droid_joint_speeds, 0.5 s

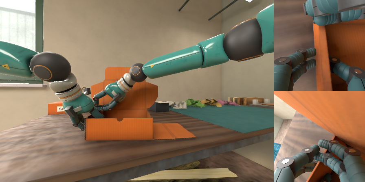R joints 118 38 -87 85 -82 26 -49, 586 172 91, 23 76 -61, 57 -61 -55, 0, tips 0 -8 145, 12 6 146, -12 -5 140. L joints 98 77 -75 129 -128 64 -7, 533 167 29, 55 -16 -82, -10 -99 13, 7, tips 0 12 143, 12 -12 146, -12 -12 145. Torso joints 367. Base. Head 0 0. Camera 182 0 162, 100 0 0, 0 -100 0

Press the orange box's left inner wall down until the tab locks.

[-0.03, -0.01, -0.01, -0.01, -0.01, -0.02, -0.02, 1.00, 0.000, -0.003, 0.000, 0.000, 0.000, 0.000, 0.000, 0.005, -0.001, 0.00, 0.00, 0.00, 0.00, 0.00, 0.00, 0.00, 1.00, 0.000, 0.000, 0.000, 0.000, 0.000, 0.000, 0.000, 0.000, 0.000, 0.000, 0.000, 0.000, 0.000, 0.00, 0.00]
